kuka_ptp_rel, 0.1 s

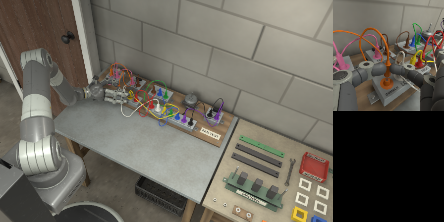R joints -43 74 -10 90 102 -80 98, 723 150 88, 81 -56 -17, -57 -82 0, 5, tips 0 -16 158, 30 102 174, 0 12 160, -30 94 176. Torso joints 844. Base. Camera -219 -559 1289, 59 25 -77, 46 -89 6

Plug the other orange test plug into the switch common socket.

PTP_REL {A1 -0.30, A2 -0.01, A3 0.06, A4 0.19, A5 0.31, A6 -0.21, A7 0.20}
GRIP(0.0)
